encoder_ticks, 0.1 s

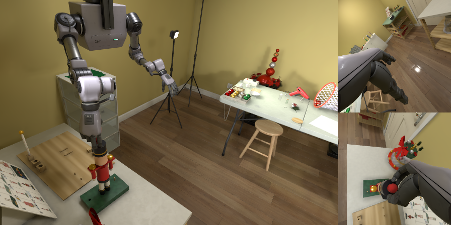R joints 48 9 62 -2 -95 26, 639 -367 358, -30 18 -94, 80 -49 -35, 38, tips 14 20 124, 23 73 125, 5 73 125, -11 40 66, -27 38 60. L joints -38 22 132 0 -52 15, 306 344 240, 10 12 -99, -99 6 -9, 96, tips 15 12 123, 26 -105 124, 5 -106 125, -16 -106 122, -40 -102 103. Torso joints 774. Base. Camera 1290 -635 898, -60 61 -51, 68 73 7
2596,2147,2750,2031,966,2340,38,14,20,124,23,73,125,5,73,125,-11,40,66,-27,38,60,1615,2304,3548,2053,1460,2222,96,15,12,123,26,-105,124,5,-106,125,-16,-106,122,-40,-102,103,774,0,0,2048

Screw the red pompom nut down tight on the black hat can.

2603,2164,2752,2130,977,2044,38,14,20,124,23,74,125,5,74,125,-11,40,66,-27,38,60,1615,2303,3548,2053,1459,2222,96,15,12,123,26,-105,124,5,-106,125,-16,-106,122,-40,-102,103,774,0,0,2048
